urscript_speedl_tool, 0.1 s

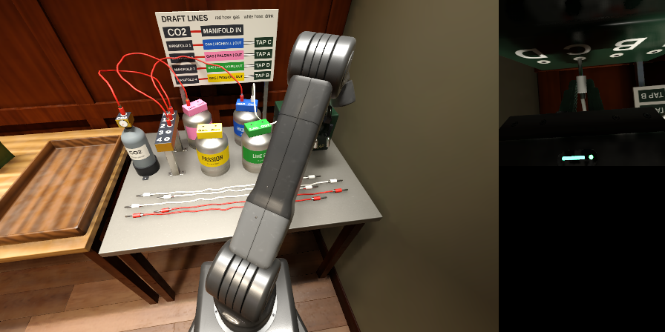R 282 449 873, -13 48 87, -99 -1 -14, 15. Base. Head -2 45. Camera 697, 0 71 71, 100 0 0

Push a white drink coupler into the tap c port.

speedl(in_tool([0.012, -0.002, 0.001, 0.00, -0.13, 0.00]), a=5)
rq_move(255)
set_base([0.000, 0.000, 0.00])
set_head([0.00, 0.00])
